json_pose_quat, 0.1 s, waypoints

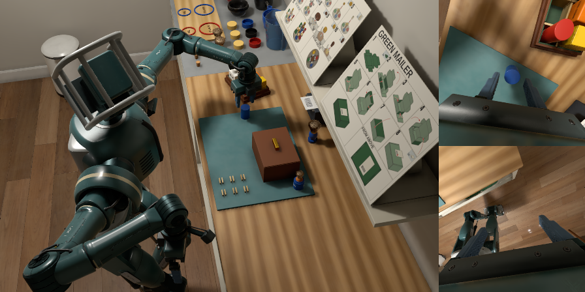R 259 -373 1119, 0 0 -100, 0 -100 0, 110. L 421 439 939, -6 10 -99, 88 47 0, 52. Base. Camera 430 -1031 2242, -6 68 -73, 100 4 -4
{"right": {"position": [0.259, -0.373, 1.119], "rotation": [0.000, 1.000, 0.000, 0.000], "gripper": 0.110}, "left": {"position": [0.421, 0.439, 0.939], "rotation": [0.051, -0.516, -0.855, -0.030], "gripper": 0.052}, "base": [0.000, 0.000, 0.000]}

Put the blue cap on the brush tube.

{"left": {"position": [0.423, 0.440, 0.924], "rotation": [0.050, -0.512, -0.857, -0.029]}, "base": [0.000, 0.001, 0.001]}
